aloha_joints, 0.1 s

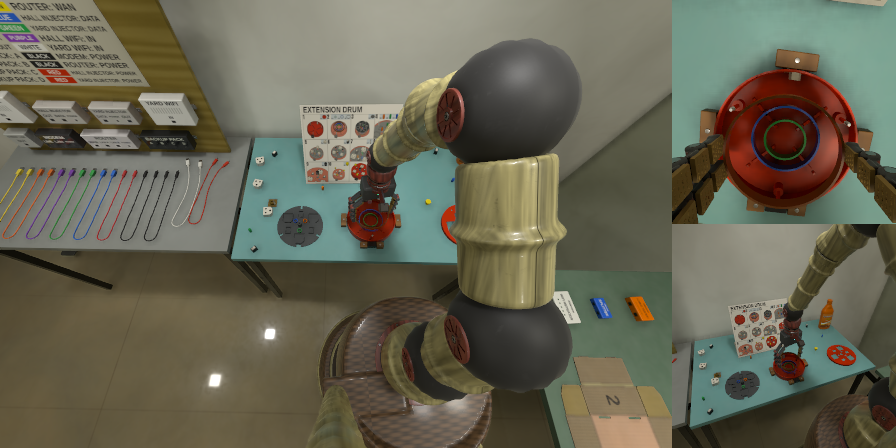R joints -4 6 35 109 -1 30 1, 475 32 63, 0 -1 -100, 8 -100 1, 114. Torso joints 73. Base. Camera 39 187 856, 45 -4 -89, -8 -100 0
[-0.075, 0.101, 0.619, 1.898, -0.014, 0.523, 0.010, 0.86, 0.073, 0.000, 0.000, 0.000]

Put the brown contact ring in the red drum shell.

[-0.071, 0.100, 0.618, 1.899, -0.014, 0.523, 0.005, 0.82, 0.073, 0.000, 0.000, 0.000]
